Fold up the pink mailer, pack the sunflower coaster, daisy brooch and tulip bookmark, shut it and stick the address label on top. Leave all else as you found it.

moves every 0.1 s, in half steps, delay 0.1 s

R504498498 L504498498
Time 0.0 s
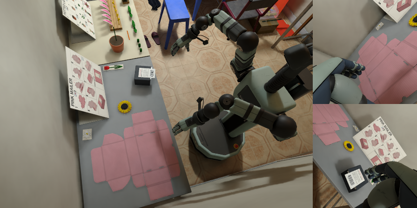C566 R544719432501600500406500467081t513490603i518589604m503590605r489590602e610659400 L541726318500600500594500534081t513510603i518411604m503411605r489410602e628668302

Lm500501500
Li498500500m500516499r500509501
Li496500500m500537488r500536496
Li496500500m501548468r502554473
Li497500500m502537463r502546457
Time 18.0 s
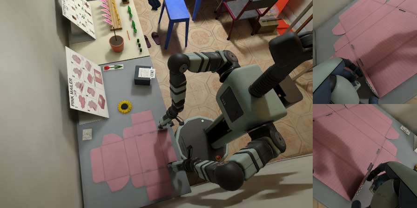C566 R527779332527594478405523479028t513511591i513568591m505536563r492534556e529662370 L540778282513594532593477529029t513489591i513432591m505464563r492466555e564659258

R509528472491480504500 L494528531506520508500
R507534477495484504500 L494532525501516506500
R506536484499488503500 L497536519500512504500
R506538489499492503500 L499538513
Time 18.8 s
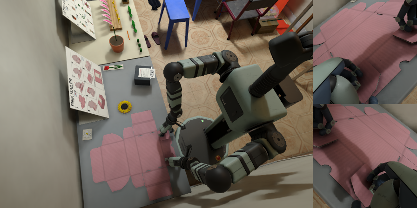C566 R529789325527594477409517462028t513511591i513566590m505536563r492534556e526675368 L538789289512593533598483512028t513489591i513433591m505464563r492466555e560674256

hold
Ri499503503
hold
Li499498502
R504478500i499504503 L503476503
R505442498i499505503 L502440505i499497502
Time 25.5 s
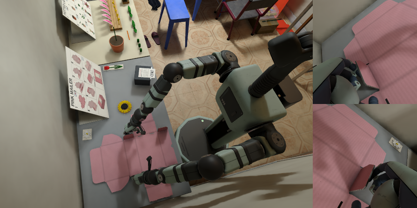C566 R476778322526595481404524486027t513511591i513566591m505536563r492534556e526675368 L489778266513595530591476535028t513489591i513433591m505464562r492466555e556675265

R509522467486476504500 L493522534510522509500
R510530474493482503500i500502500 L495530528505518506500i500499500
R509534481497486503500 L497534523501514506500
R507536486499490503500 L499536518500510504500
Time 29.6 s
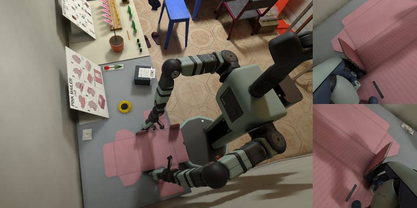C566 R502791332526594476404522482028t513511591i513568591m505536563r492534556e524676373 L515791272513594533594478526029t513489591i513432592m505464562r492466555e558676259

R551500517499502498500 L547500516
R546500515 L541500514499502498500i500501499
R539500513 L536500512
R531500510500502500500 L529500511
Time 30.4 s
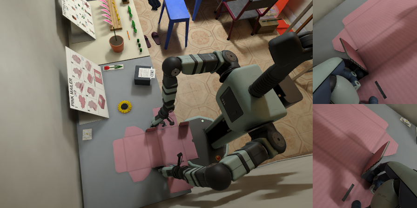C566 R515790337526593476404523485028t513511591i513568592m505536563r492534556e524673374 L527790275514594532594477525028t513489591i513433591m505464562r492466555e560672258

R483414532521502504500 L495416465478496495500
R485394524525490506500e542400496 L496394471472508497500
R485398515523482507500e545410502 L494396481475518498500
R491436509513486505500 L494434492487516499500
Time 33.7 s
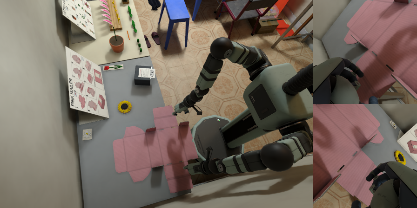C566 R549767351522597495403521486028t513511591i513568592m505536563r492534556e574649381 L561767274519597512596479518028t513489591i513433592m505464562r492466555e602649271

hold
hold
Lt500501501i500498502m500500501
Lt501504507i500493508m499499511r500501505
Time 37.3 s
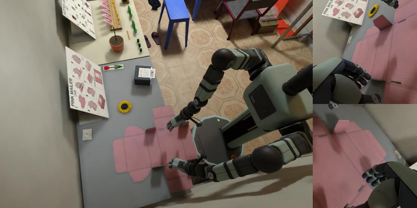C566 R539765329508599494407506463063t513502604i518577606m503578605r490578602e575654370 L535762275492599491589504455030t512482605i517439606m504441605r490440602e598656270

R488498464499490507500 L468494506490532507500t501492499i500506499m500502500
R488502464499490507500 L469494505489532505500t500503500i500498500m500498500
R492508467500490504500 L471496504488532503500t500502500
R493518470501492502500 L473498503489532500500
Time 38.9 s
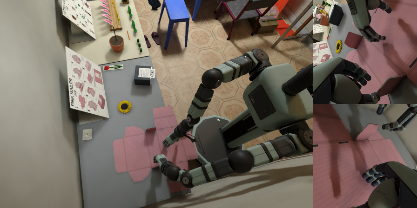C566 R535786310509600499414507450064t513501604i518577606m503578605r490578602e571678362 L514767276479595478528484405026t513479604i517441605m503441605r490441602e589685272

R501516502
R503516503
L502500504500502500500
R504516505m500503502
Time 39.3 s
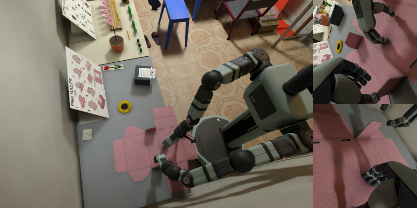C566 R535788310507600498413506450063t513501604i517577606m503576604r490578602e570681361 L515767276479595478528484405026t513479604i517441605m503441605r490441602e589685272

Ri500501500
Rm500504502
Rm500505502
Ri500503499m500506502
L500500500
Rm500507502 L497502499
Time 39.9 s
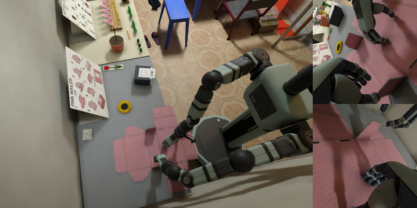C566 R535788310506600498413504450062t513501604i518576606m504575604r490578602e570682361 L514767276479595478528484405026t513479604i517441605m503441605r490441602e589686272

hold
Ri500499500m499508502
Ri500499501m499509503
Rm499510503
L501504502t500499500i500502500m500501500r500502500
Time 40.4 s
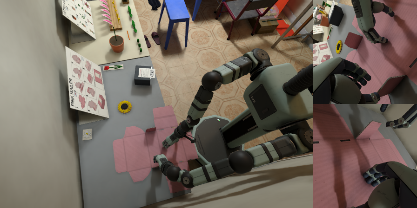C566 R535788309506600498413504450063t513501604i518578605m503575604r490578602e570682361 L514767276479595478528484405026t513479604i517441605m503441605r490441602e589687272

Rm500511502 L499524503t500496500i500505500m500504500r500505500
Rm500511502 L499544503r500505500
Rm500512501 L500550500500498500500t500496500i500505500m500504500r500505500
L500542500t500497500i500505500m500504500r500505500
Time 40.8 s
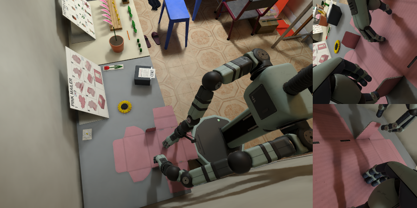C566 R535788310506600498413504450063t513501604i518578606m503575605r490578602e570681361 L514772276479595478528484405020t513477604i517445605m504444605r490445602e589692272

Rm500513501 L500526500t500497500i500505500m500504500r500505500
L501514502t500497500i500505500m500505500r500505500
Rm500514501 Lt500497500i500506500m500505500r500505500
Lt500497500i500506500m500505500r500505500
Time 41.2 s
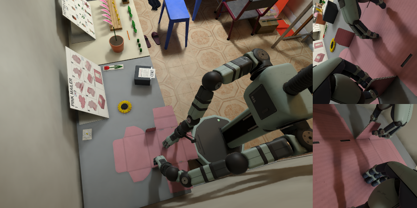C566 R535788310506600498413504450063t513501604i518578606m503575605r490578602e570681361 L514778276479595478528484405012t513473604i517450605m504449605r490450602e590699271

Rm499515501 Lt500496500i500506500m500505500r500506500
Lm500505500
Lt499496500i500503499m500505500
R504516505m500516500 Lt500497499i500504499m500500499
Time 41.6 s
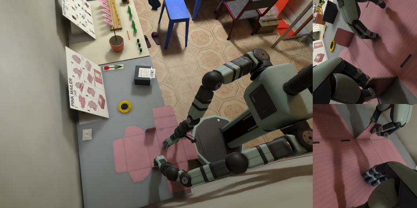C566 R535788310506600498413504450063t513501604i518578606m503576605r490578602e570681361 L514778276479595478528484405003t513470604i517456606m504455605r489456603e590699272

Lt501490497i500506498m500500499r500503499
Rm500516500 Lt502484494i499509496m500502498
Rm500516500 Lt502484494i499510496r501504498
Lt502483493i499511495m500504498
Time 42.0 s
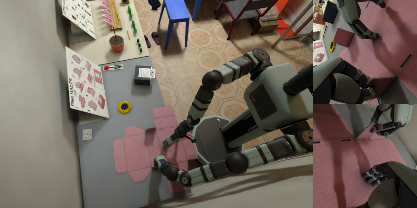C566 R535788310506600498413504450064t513501604i518578606m503577605r490578602e571681361 L514778276479595478528484405000t513469604i517458605m503456604r489457603e590699272

L504498505499502503500m500503499
Rm500516500 L511494506499500507500
Rm500517500 L518492507498500510500i497510496
L527490506497500508500r500503499
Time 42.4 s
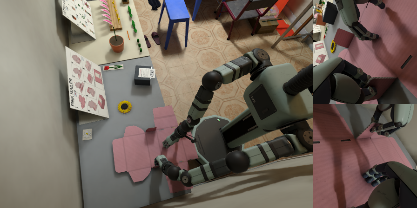C566 R535788310506600498413505450063t513501604i518578606m503577605r490578602e571681361 L515778277476594477528484405000t513469604i520459605m503457604r490457602e589694272

L534490507500500504500
L538492507
Rm499515500 L541494508
L544498511
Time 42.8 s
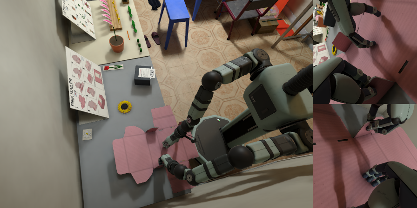C566 R535788309506600498413504450065t513501604i518578606m504579605r490578602e571681361 L521776277472593477529485406000t513469604i520459605m503458604r489459602e589683275

L543504514
Rm499514500 L543510514t503482493i496511495
L543520514
L541528513
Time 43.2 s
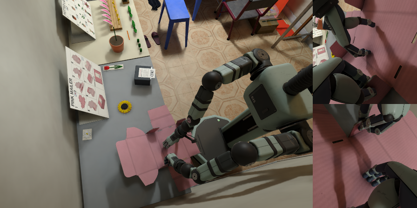C566 R535788309506600498414504450065t513501604i518578606m504579605r490578602e571681361 L529777279471593476530485406000t511469604i516458605m503459604r490460601e589676278

Rm498513501 L533532509t505483494i502511496
Rm498512501 L527536506
Rm498511501 L520538504
Rm498510501 L514534502i498513495r500501500
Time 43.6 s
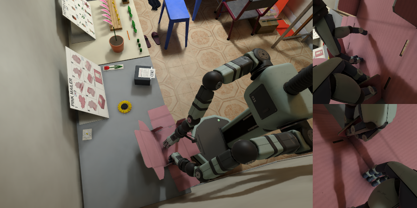C566 R536788310506600498414504450066t513501604i518578606m504581605r490578602e570682361 L535781281471593477530485406000t515469604i520458606m503458604r490460601e589676279

hold
Rm498510501
Rm498510501
Rm498509501
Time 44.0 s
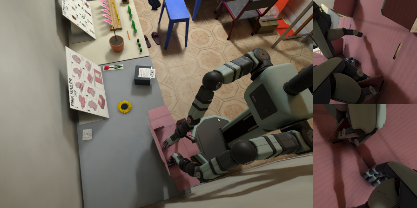C566 R535788309506600498414504450065t513501604i518578606m503580606r490578602e571682361 L537783281472593477530485406000t516470605i521460605m503459603r490461601e588678279

R501518506502500495500 Lt499483494i495509496
R501520506500500500500m498509500 Lt499485494i495508496
R503520507499500507500 Lt500487495i496507497m500499500
R503520507499500507500m498509500 L498506501t500488496i499505498m500499501
R501518508498502505500e494520505 L498506501500498500500t501489497i500504499
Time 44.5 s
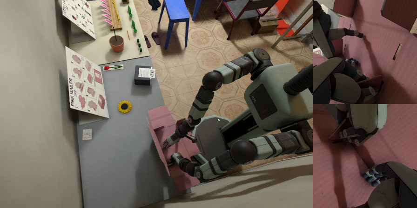C566 R535788309501600496414499449065t513501604i518578606m503580605r490578602e571682360 L537784281472593477530485406000t514470605i517460605m503459603r490461601e588678279

R503518507t499502501i500501500m500505500e493518510 L501506502501488502500i500503499
Rt499508501i500498500m502497500e495518504 L502506504502476504500t501490497m500499500
Rt499510501i500497500m502495500 L504506505502468504500
Rm501494500 L507506506502470504500t501491497i499505498
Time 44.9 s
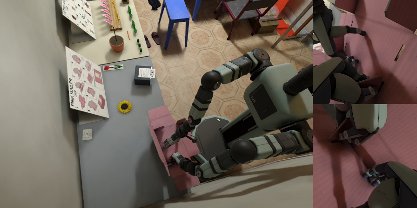C566 R535788309500600495413497450072t513499604i518578606m502588606r490578602e570683362 L537784281473593475538486409000t514470605i518458605m503458604r489460602e588676280

L512508508499486503500
L517508508497502499500m500501500r501504498
L521508508497510497500t503492498i500504499
Rm500498500 L521506508498510496500
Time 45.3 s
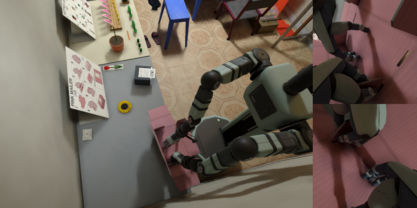C566 R535788309500600496413498450068t513500604i517575606m503584606r490578602e570682362 L538784282473592471548487413000t512470604i517458605m503457604r489458603e588674282

L515504509500506496500
L510504507502502495500
hold
hold
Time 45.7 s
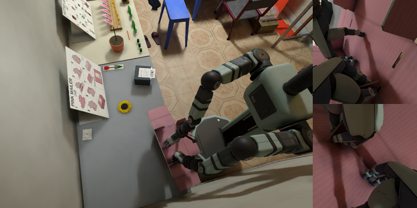C566 R535788309500600496413498450068t513499604i517575606m504584605r490578602e570682362 L540785283473592472544485411000t512471605i518459605m503457605r489460602e588674283

Rt500512501i500499500m500498500 L506508504501498497500t505489496i499504498
R503516507t500518500i500495500m500496500 L506512504t505483494i499507497m500502499
Rt500521500i500494500m500495500 L505514502499498498500t505481492i499508496
Ri500494500m500495500 Lt505480492i499509496m500503498
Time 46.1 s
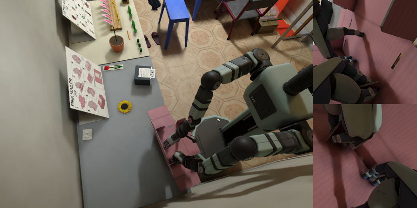C566 R535788310500600496413498450066t513500604i517574606m504583605r490578602e570682362 L541785283474592472544485412000t512470605i517459605m503458604r490460602e588675282

R500514504500504504500t500514500i500498500 L498510501501504497500i499508497
R496514502500510504500t500509500i500502500 L493508499501510497500m501502499
R496514500498514505500t499506500i500504500 L487506495499514498500
R496514500497514503500t500505500i500505500 L482504495500514500500
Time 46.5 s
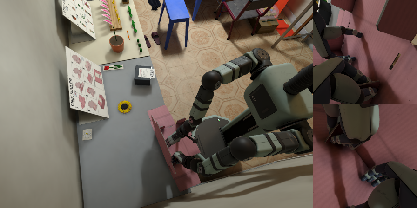C566 R536788310500600496412499453059t513502604i517569606m504578605r490578602e570683361 L540786283474593472542485410000t513470604i517459605m503459603r490461601e588676282

R498514501499514503500t501500500i500505499m500498500r500498500 L482506495500514500500
R502514499499514503500t501499500i500505499m500499500r500499500e499524498 L484506494500514500500
R504514498499514503500i500504500e496528502 L482504495500514500500
R504514500499514503500t503498501m500501500r500501500e496528502 L482504495500512500500i499511496
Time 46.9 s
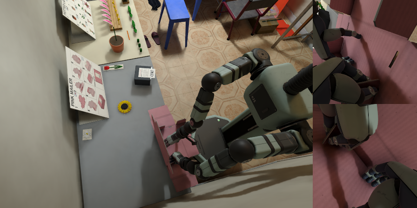C566 R534788310499600496407498462062t511502604i517575605m504577605r490577602e570684361 L537786282471593475532485406000t514469604i518458605m504459604r490461601e588679280

L487504495500508500500
Rt505497501
Lt500482493i497513494r500501499
Rt506496500 L497506497498500501500r500500501
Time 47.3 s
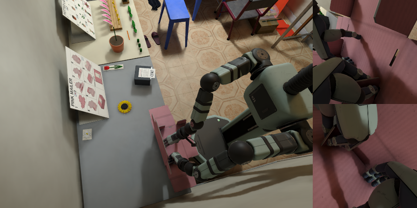C566 R534788310498600496405497468063t510503605i518578605m504578605r490578602e570686361 L535786282470593478526485405000t516468604i520457606m504459604r490462601e588681279

hold
Rt507496500
R509516500t507496500 Lt499483493r500501499
R510514502498498501500t505499500i500499500m500498500r500498500
